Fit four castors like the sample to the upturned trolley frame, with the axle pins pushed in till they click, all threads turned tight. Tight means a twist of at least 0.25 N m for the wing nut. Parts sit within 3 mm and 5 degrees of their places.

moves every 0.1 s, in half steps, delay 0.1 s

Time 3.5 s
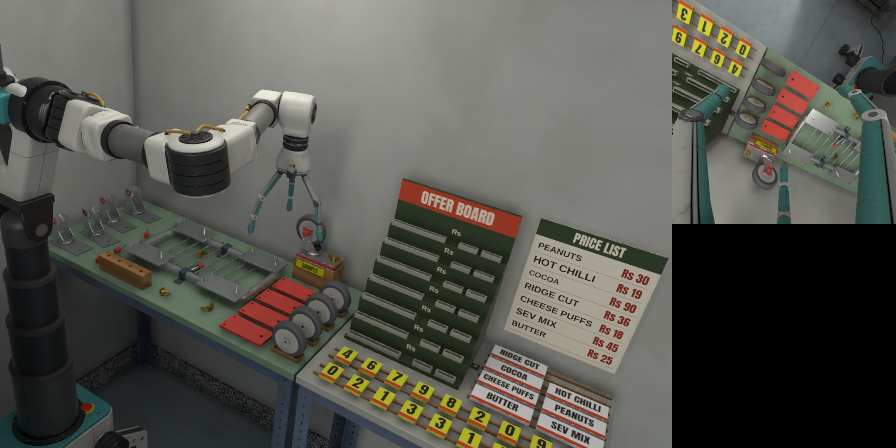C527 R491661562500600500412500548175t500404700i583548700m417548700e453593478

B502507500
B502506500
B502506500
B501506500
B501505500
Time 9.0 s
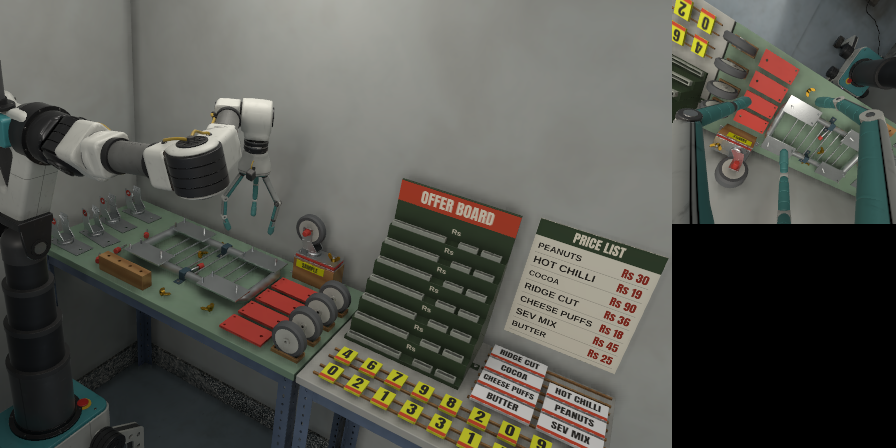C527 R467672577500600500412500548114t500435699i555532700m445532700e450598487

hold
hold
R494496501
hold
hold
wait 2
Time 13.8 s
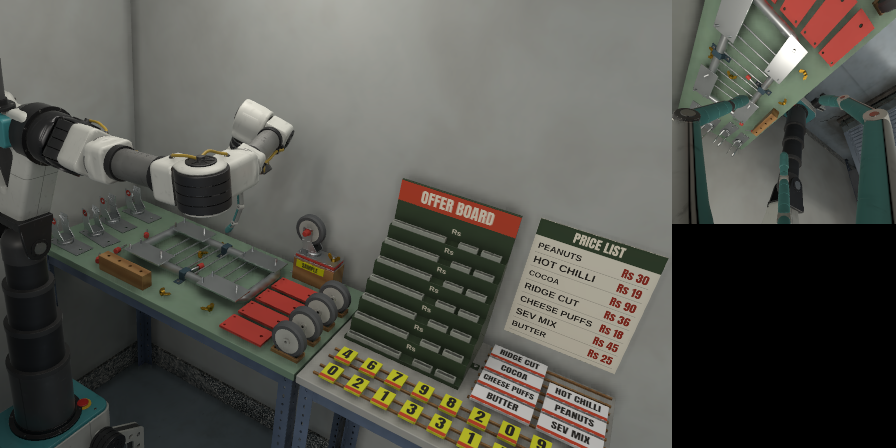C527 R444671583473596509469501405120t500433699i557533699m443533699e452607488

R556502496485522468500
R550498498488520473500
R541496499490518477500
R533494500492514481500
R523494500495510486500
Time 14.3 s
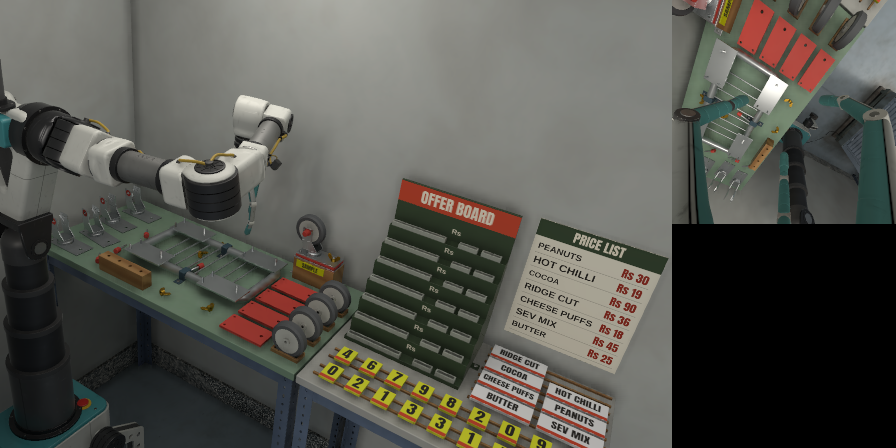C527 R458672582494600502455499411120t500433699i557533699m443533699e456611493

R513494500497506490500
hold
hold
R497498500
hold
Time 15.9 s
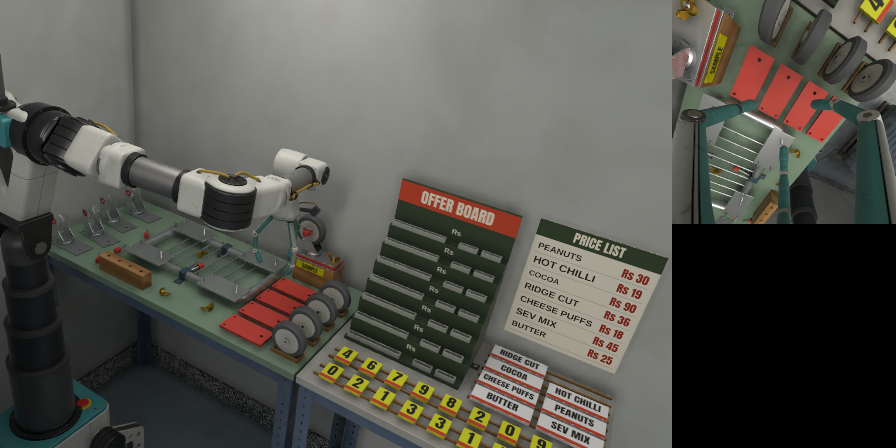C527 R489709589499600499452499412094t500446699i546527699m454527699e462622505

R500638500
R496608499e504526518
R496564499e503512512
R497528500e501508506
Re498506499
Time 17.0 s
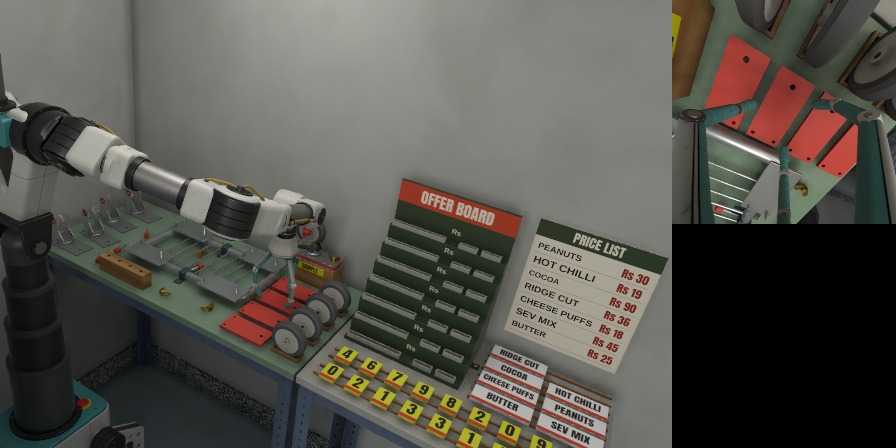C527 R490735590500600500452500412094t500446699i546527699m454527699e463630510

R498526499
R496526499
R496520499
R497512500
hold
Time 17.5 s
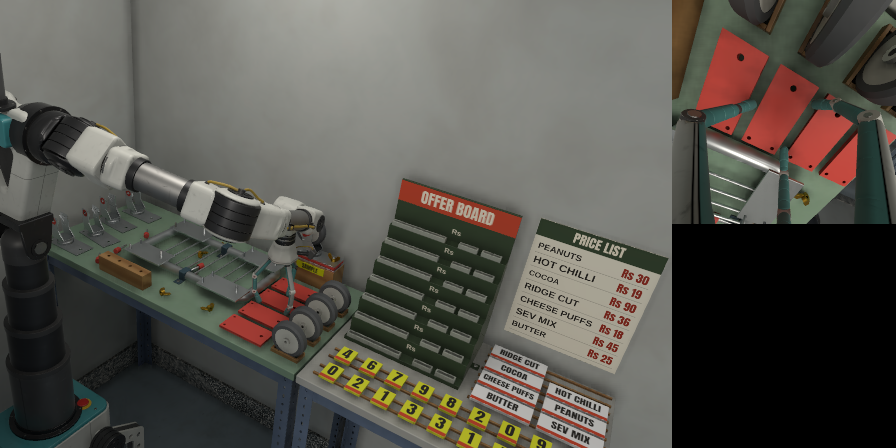C527 R490740589500600500452500412094t500446699i546527699m454527699e463633511

R498498499
Rt500503500i497499500m503499500
Rt500509500i493496500m507496500
Rt500501500i499499500m501499500
Rt500504500i494496500m506496500
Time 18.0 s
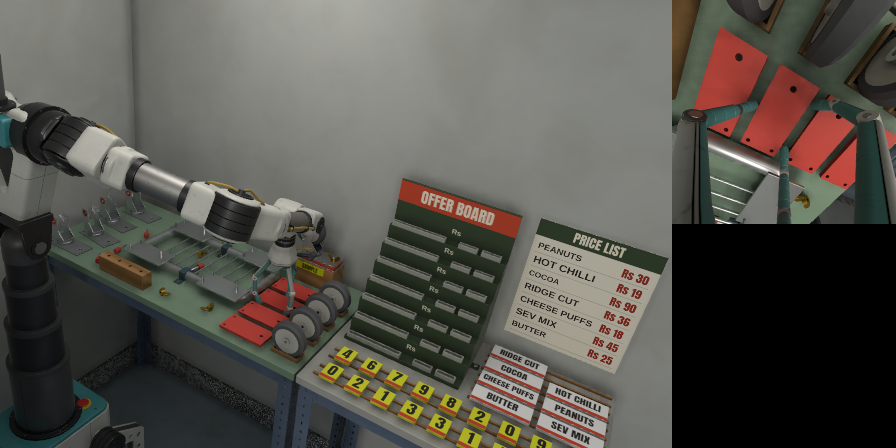C527 R490741589500600500452500412087t500450699i543525699m457525699e463633511

Rt500509499i489493499m511493499
Rt500512499i486492498m514492498
Rt500512499i491493499m509493499
Rt500517499i492490499m508490499
Ri494490499m506489499
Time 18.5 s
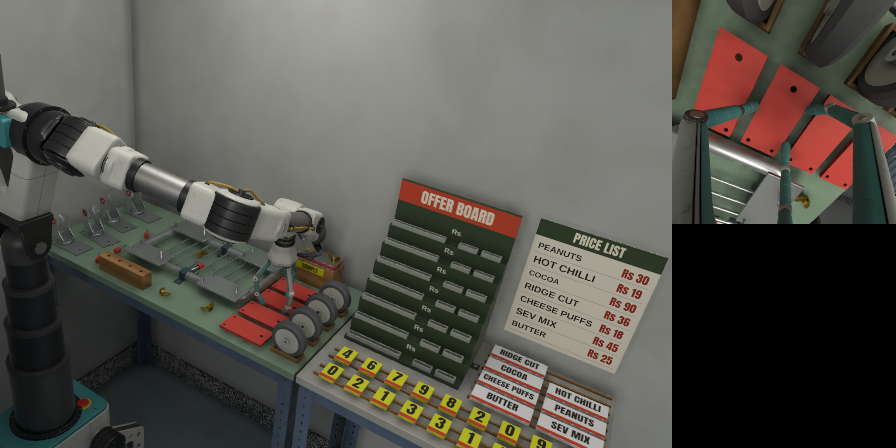C527 R490741589500600500452500412076t500451699i535523699m465524699e463633511

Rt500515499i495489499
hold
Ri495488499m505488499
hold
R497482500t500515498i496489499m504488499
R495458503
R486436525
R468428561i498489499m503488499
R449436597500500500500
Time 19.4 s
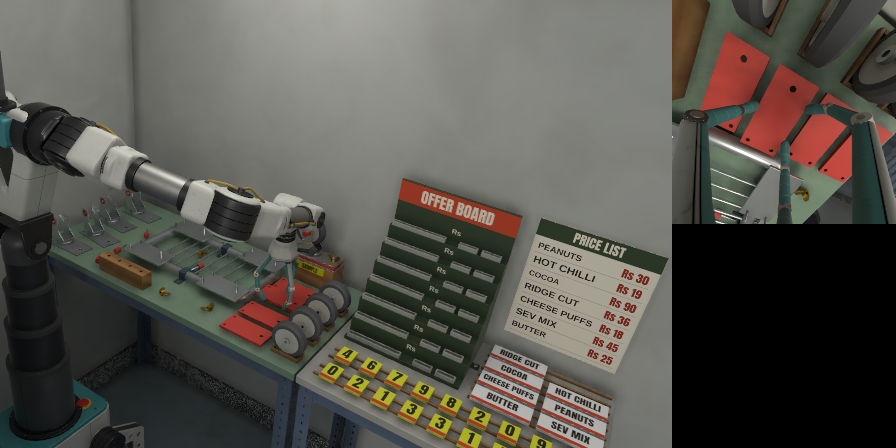C527 R490736590500600500452500412075t500450699i535522699m465522699e463631511

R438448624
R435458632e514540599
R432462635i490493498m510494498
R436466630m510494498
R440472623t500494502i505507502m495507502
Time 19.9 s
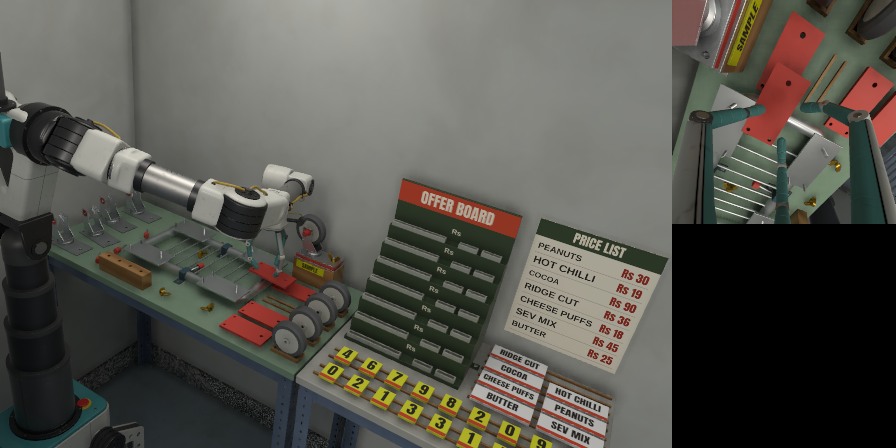C527 R478725614500600500452500413056t500464698i531514698m469513698e465638527

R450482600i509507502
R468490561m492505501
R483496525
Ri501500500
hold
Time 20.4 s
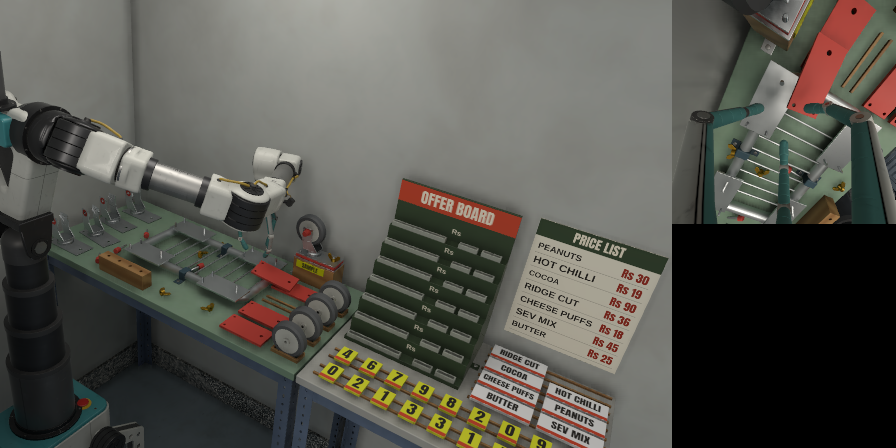C527 R469722633500600500452500413069t500459700i535521699m464520700e465643544

R505498491502498501500t500496500i504502500m497502500
R520502468509496505500t500491500i508505500m492505500
R541508441517492508500t500489500i510506500m490506500
R562516411526486513500
R569522402530484513500
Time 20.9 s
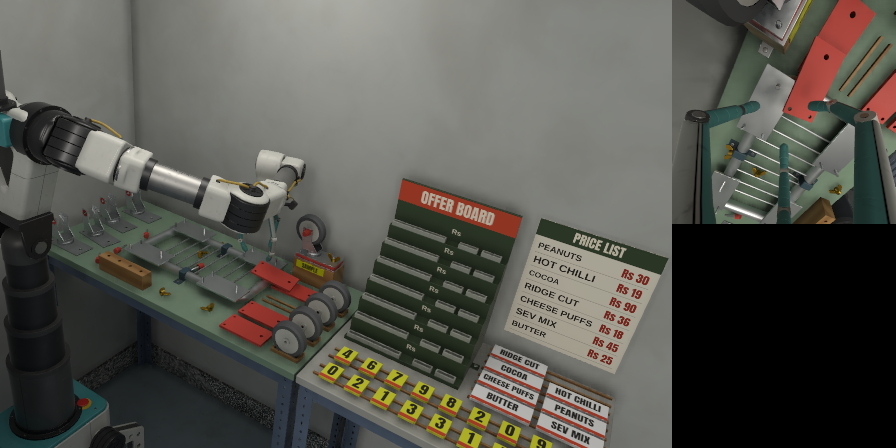C527 R472723630498600504453502412088t500450700i543525700m456525699e465642538

R560528417525488510500
R542526444519492505500
R519518472510496503500
hold
hold
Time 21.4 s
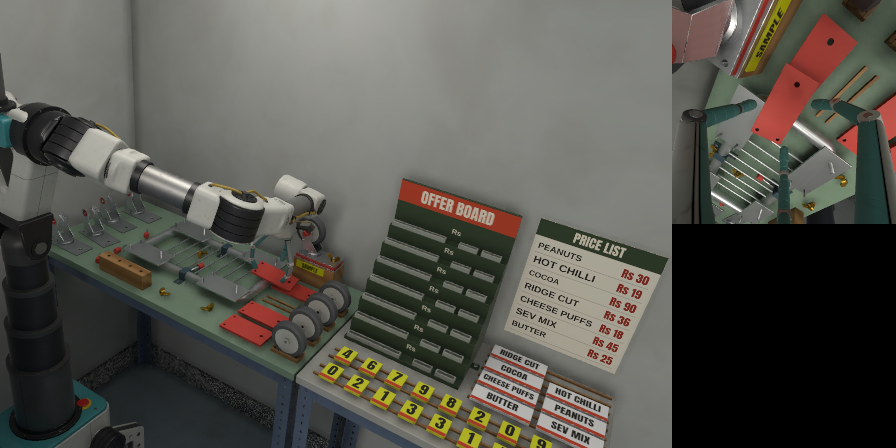C527 R483728615490598519460514409094t500447700i546527699m453527699e464637518

hold
R496506499
R494516501500500497500
R493526499
R494530501
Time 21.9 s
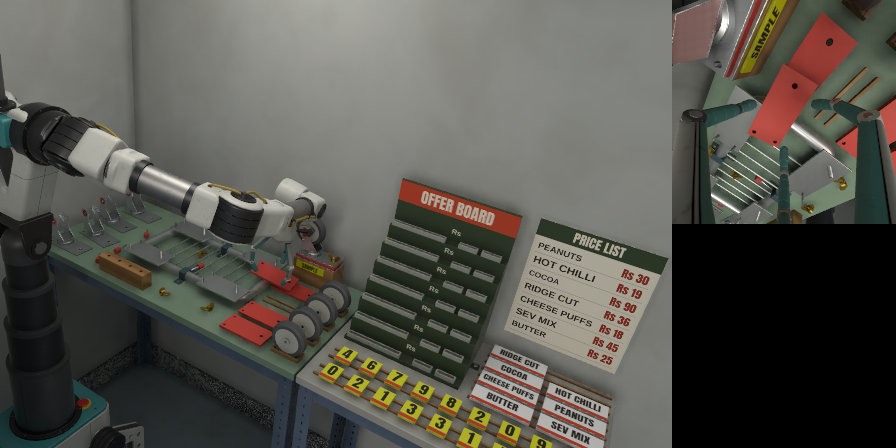C527 R483730615490598520461514409094t500447700i546527699m453527699e464637518

R496528499
R497522500
R498514499
hold
hold
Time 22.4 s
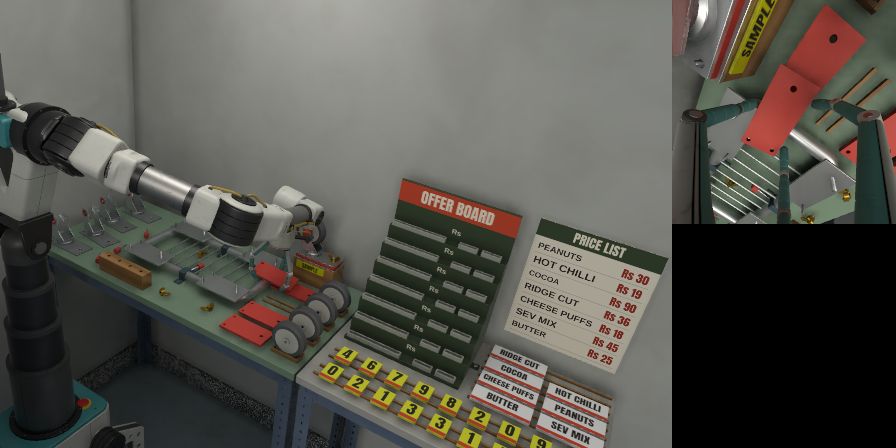C527 R483736615491598520461515409094t500447700i546527699m453527699e464639519

R496496499t500503500i498499500m502498500
Rt500508500i493496500m507496500
Rt500505500i496498500m504498500
Rt500504500i494497500m506497500
Rt500508499i491493499m510493499
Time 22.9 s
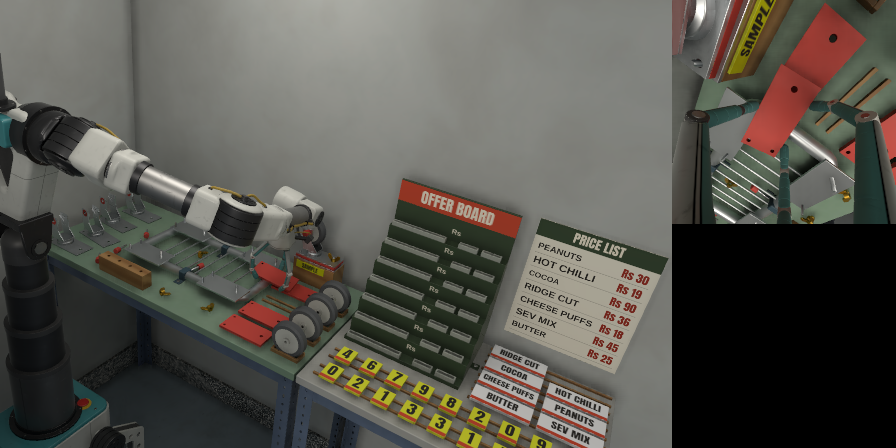C527 R483736615491598520461515409086t500451700i542525700m457526699e464639519

Rt500511498i488491498m513491498
Ri491492499m509492499
Rt500516498i490490499m508490499
Rt500515499i492490499m506490499
Ri493489499m506489499
hold
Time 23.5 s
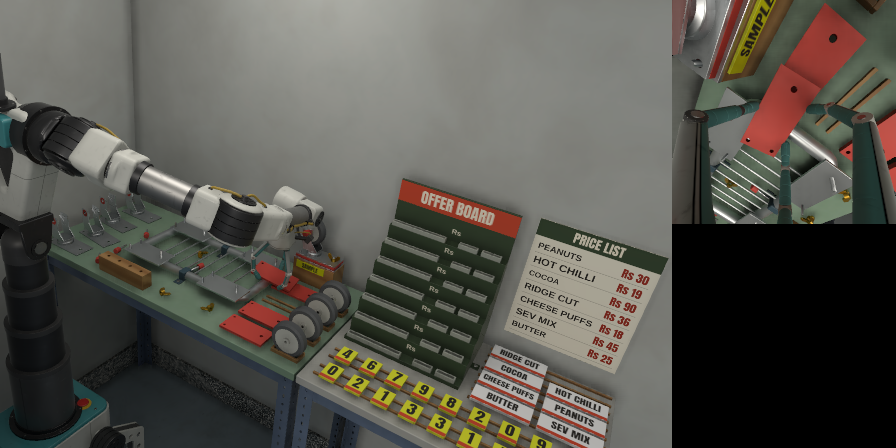C527 R483736615491598520461515409076t500451699i536523699m464523699e464639519

Ri495488499m505488499
hold
R497484500
R497458500i496489499m504489499
R487432513496502499500
R470418538490504497500
R447430571482508494500i497488499m503489499
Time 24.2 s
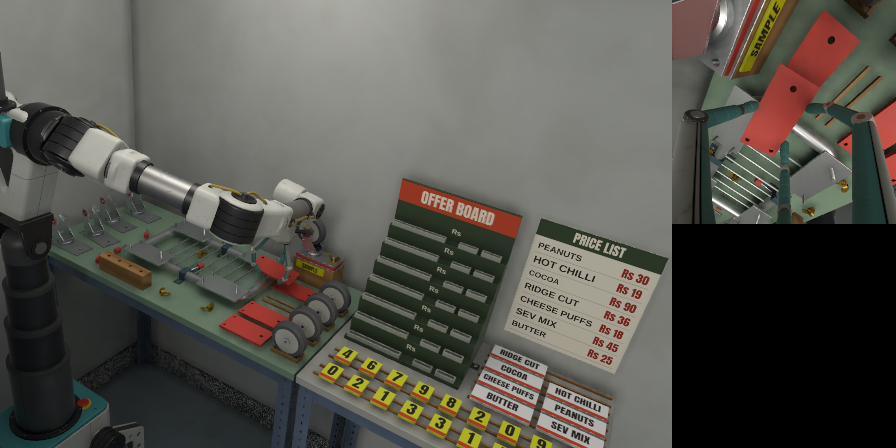C527 R482729616491598519460514409077t500451699i536522699m464522699e464638518

R429460597475512490500
R424486600473514489500
R434500588476512489500
R453502560485508490500
R474500530492504494500
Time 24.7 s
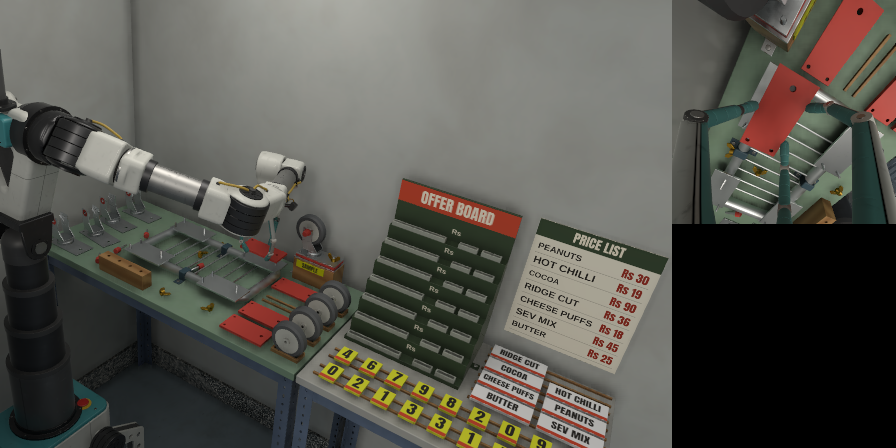C527 R470723633498600502453501412077t500450699i537522699m464522699e465644540

hold
hold
hold
hold
hold
R497498498
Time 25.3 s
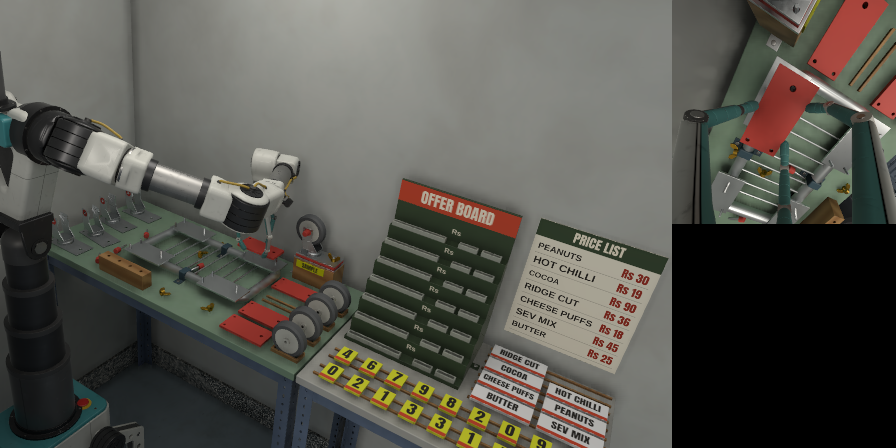C527 R468724636500600500452500412077t500450699i537522699m464522699e464645546

hold
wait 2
R506504505500502500500
R513510510
R513512510
R507510508
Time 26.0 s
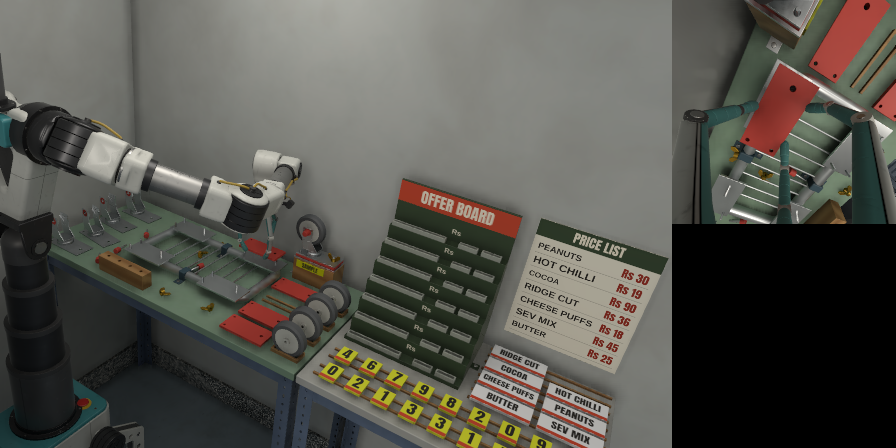C527 R469725636500600500452500412077t500450699i537522699m464522699e464646547

R500506503
R497506500
R497518498i495489499m502489499
R498530499
R498536499
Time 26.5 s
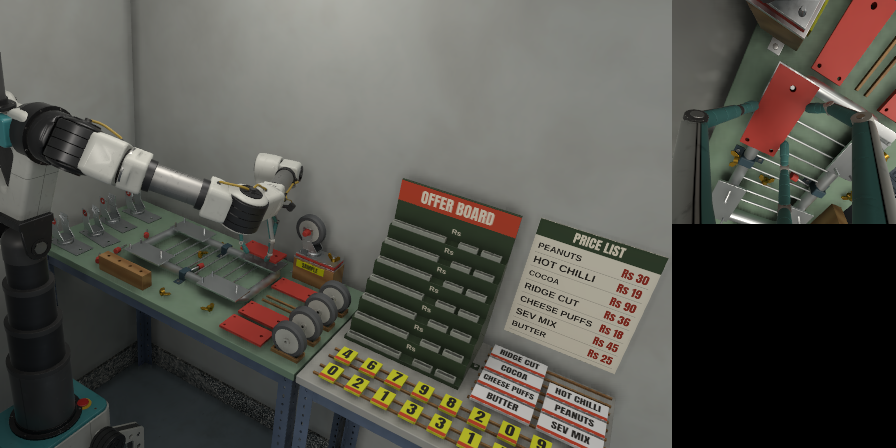C527 R470728637500600500452500412077t500450699i536522700m464522699e464647548

R497532500
R496520499
hold
hold
hold
Rt500508499i498495499m501495499
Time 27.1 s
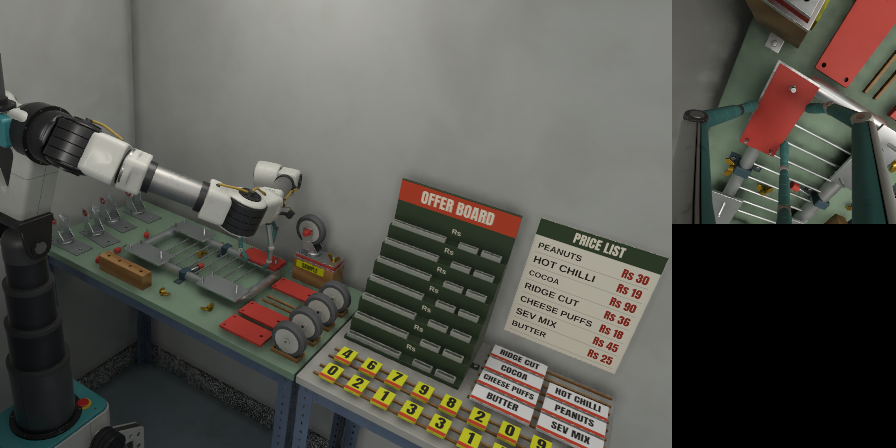C527 R470734637500600500452500412077t500450699i536522699m463522699e463649548

Rt500501500i500500501m500501500
Rt500499500i501501500m499500500
Rt500499500i502501500m498501500
R498500499t500499500i503501500m497501500
Rt500498500i503501500m497501500
Rt500492500i513507500m490505500
Rt500490500i519509500m488506500
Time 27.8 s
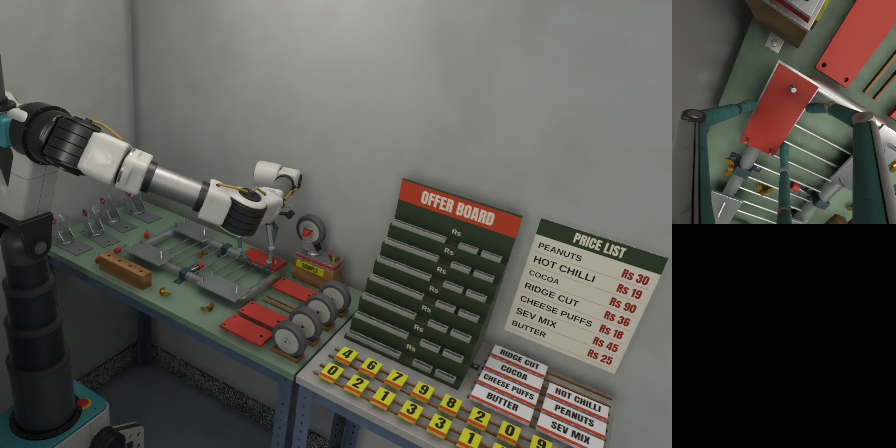C527 R470734637500600500452500412084t500446699i538523699m460524699e463649548

Rt500494500i516508500
Rt500501500i504502500
Ri497499500
hold
Ri498499500
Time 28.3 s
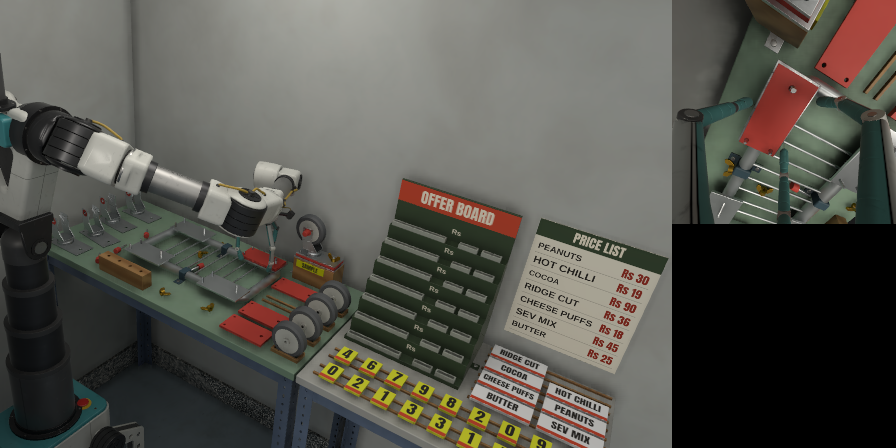C527 R470734637500600500452500412107t500440699i553531699m449529699e463649548

hold
hold
hold
hold
R497494500
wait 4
R497468500
R498434499t500503500i498498500m503498500
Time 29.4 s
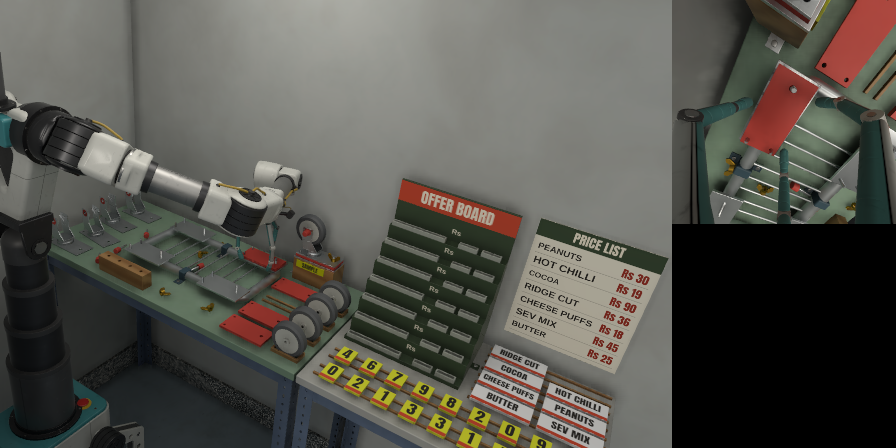C527 R470734637500600500452500412106t500440699i552530699m449529699e463649548

R501390496t500505500i496497500m504498500
R508370486t500505500i496497500
R535372461t500504500i495497500m505497500
R562388434t500508500i489494500m511493500
R585406411t500501500i499500500m499500500
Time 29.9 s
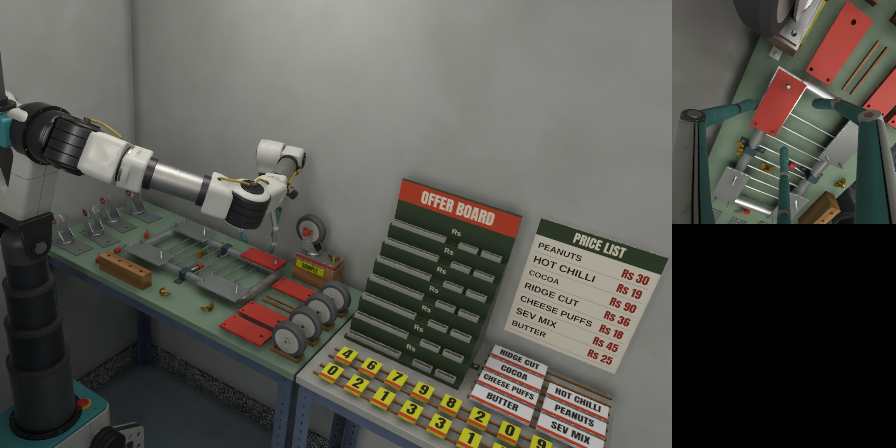C527 R472714635500600501452501412095t500446699i547527699m454527699e466641545

R592414402t500497500i503502500
R594418399t500496500
R592426402
R575472417
R558528436
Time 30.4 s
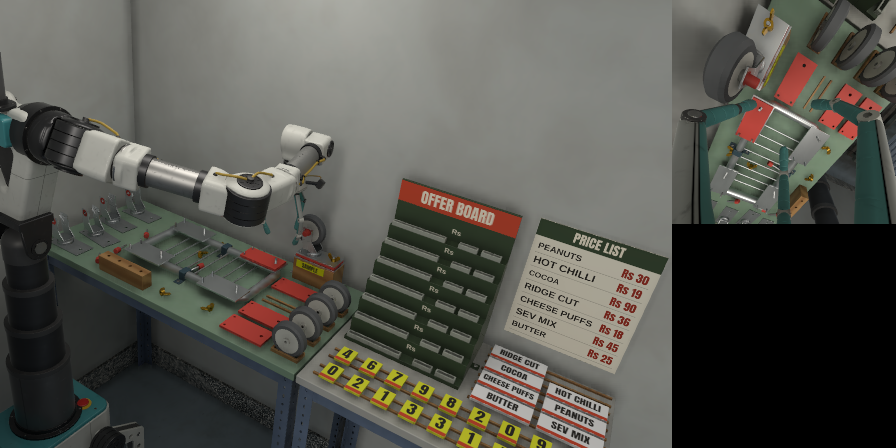C527 R492696615500600501452501412094t500446700i546527699m453527699e467631529

R531590463
R515628484
R501648496e495538506
R497650500e495542513
R496632499e495538516
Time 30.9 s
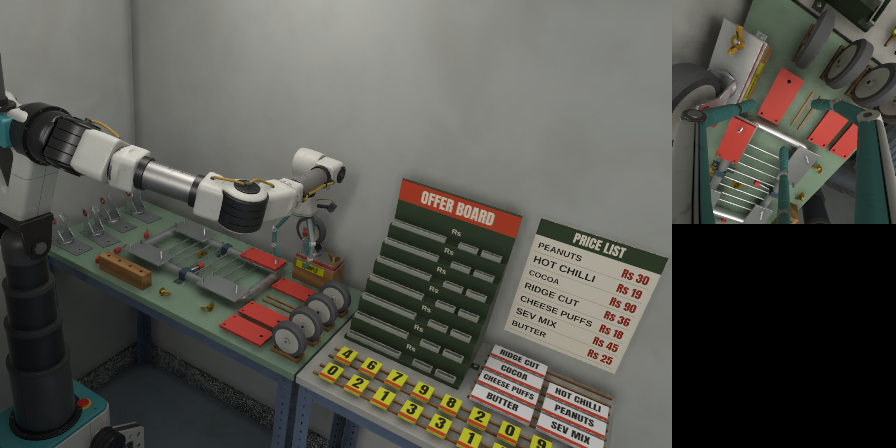C527 R500713607499600500452500412095t500446700i546527699m453527699e466634524

R497606498
R497564498
hold
R496506499
hold
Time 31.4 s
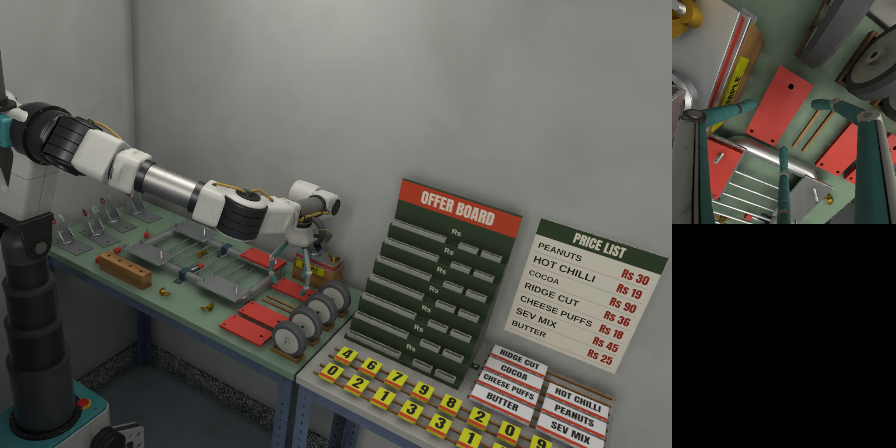C527 R500734607500600500452500412095t500446700i546527699m453527699e465639527

hold
hold
R497504500
R499512502
R499522502
R497528500
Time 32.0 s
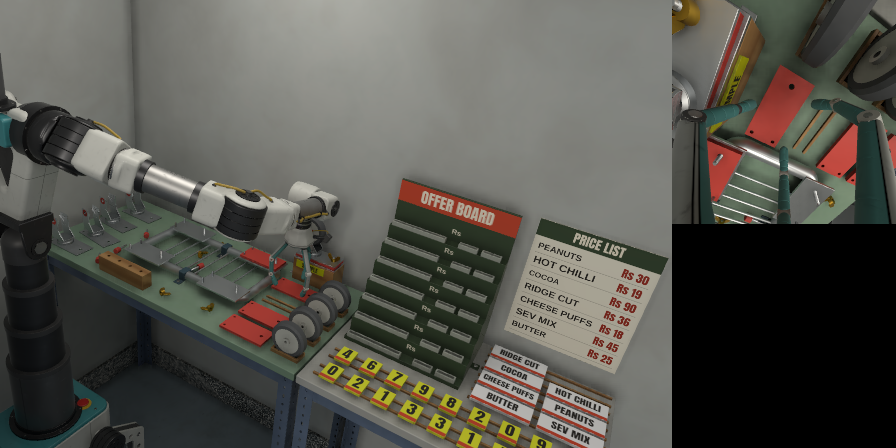C527 R500735607500600500452500412095t500446700i546527699m453527699e465640527

R497526500
R497522498
hold
hold
R497498500
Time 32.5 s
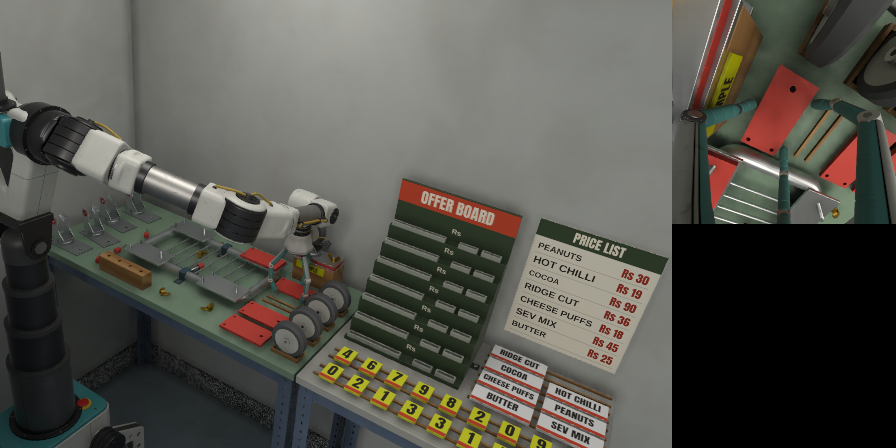C527 R500741607500600500452500413095t500446700i546527699m453527699e465642528

Rt500503500i497499500m503499500
Rt500508500i493496500m508496500
Rt500501500i499499500m502499500
Rt500504500i494496500m506496500
Rt500509499i489493499m510493499
Rt500512498i486492498m513492498
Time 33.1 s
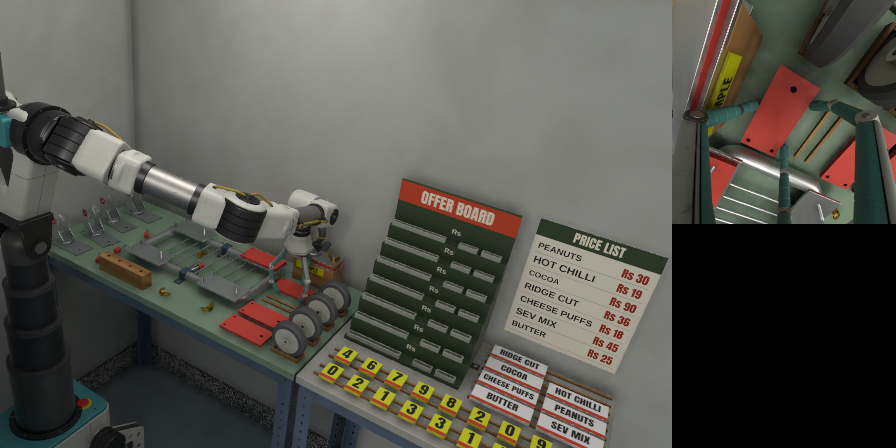C527 R500741607500600500452500412086t500450700i542525700m458525699e465642528

Ri491493499m509493499
Rt500516498i491489498m509491499
Ri493488499m507490499
Rt500514499m506490499
hold
Ri494488498m505489499
hold
R497480500i495488498m504489499
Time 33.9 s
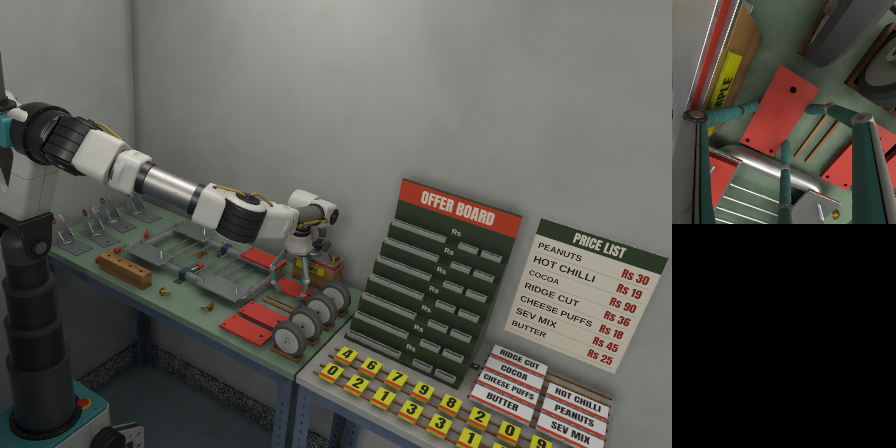C527 R500741607500600500452500412075t500451699i535523699m465523699e465642528

R497448500
R497406500i496488499m503490499
R497370498
R496348499i497488499
R492338501
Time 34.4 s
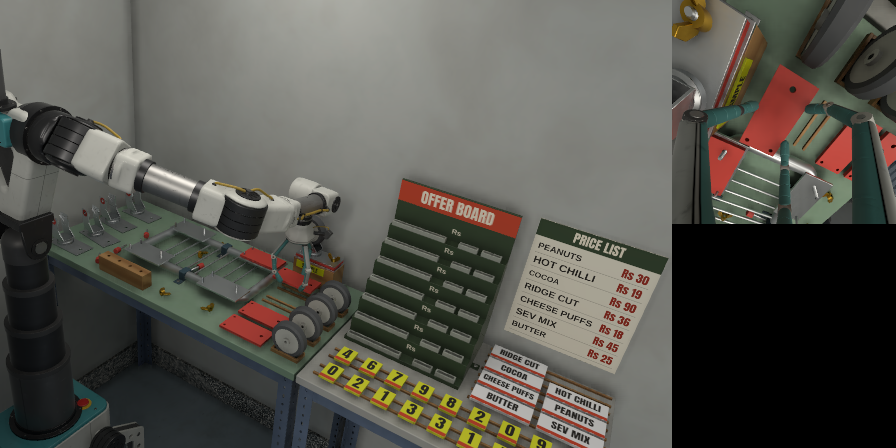C527 R500729607500600501452501412076t500450699i535522699m465522699e465638526

R473350515m502489499
R442380536
R406426559
R381474577
R371510584
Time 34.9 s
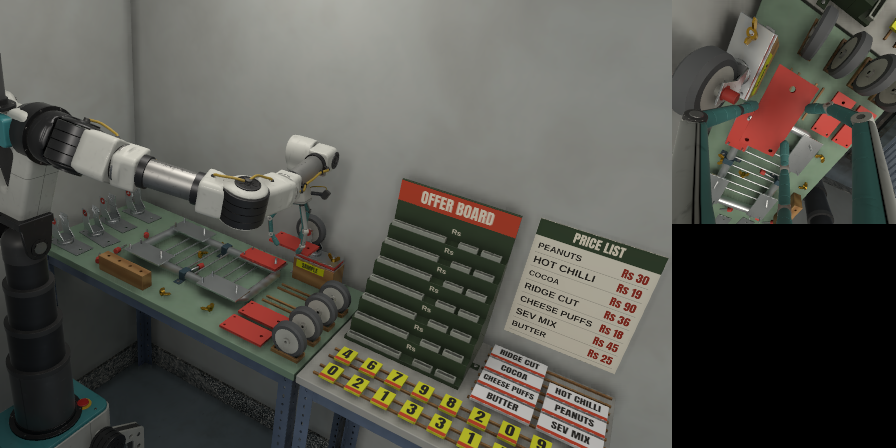C527 R492701612500600501452501412076t500450699i536522699m465521699e467631526

R365528588e501532574
R364534586499500502500e497534579
R364534586
R365536588
R364536587
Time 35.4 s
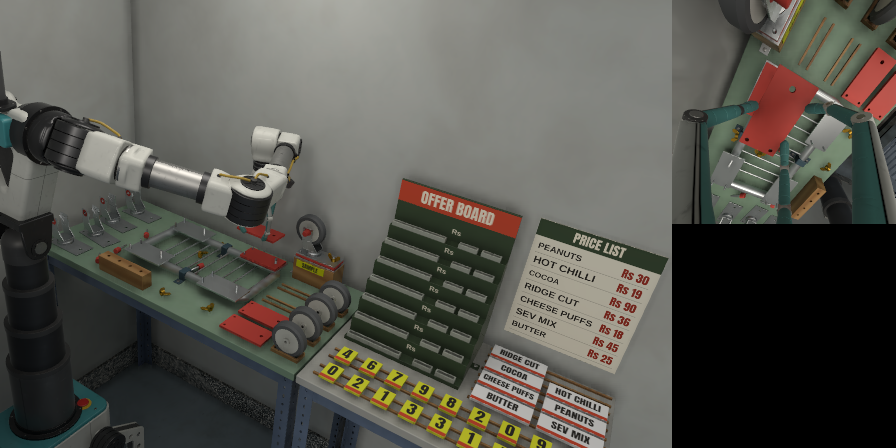C527 R465706631500600500452500413076t500450699i536522699m465521699e466638542

R365536585
R365534585
R367534586
R365534588
R365534588
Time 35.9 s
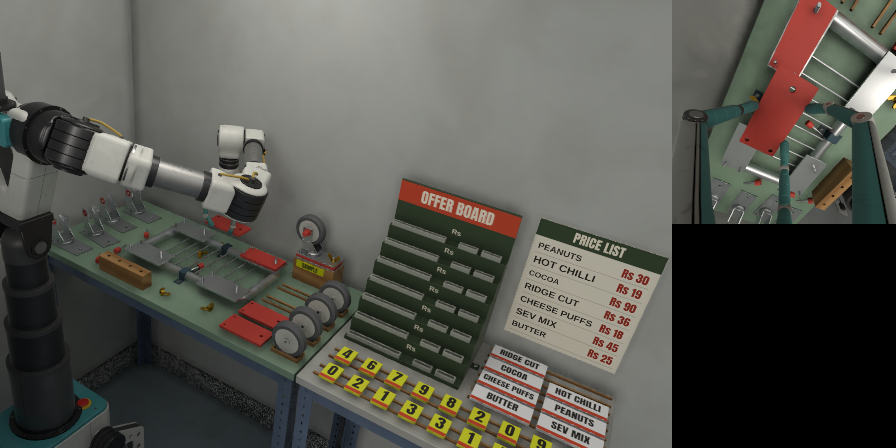C527 R437714649500600499452499413076t500450699i536522699m465521699e461647564

R367534586502498501500
R374532580
R386528571
R415520553
R449510529
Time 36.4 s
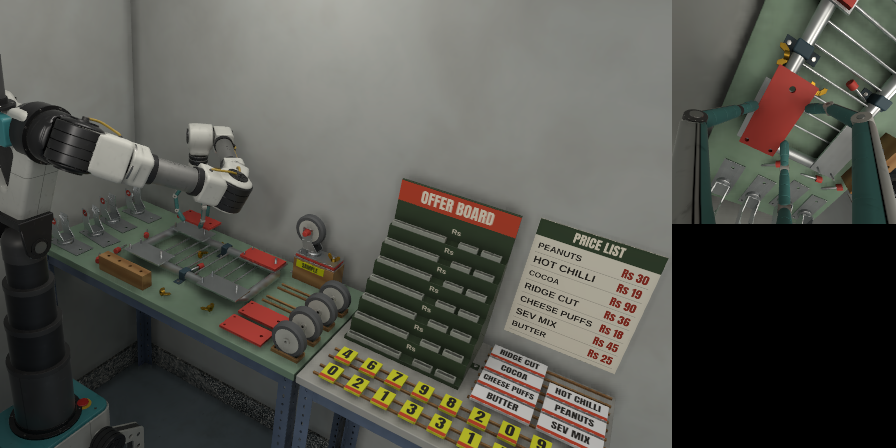C527 R410722667499600499452499412076t500450699i536522699m465521699e448654587

hold
hold
hold
hold
R508506503
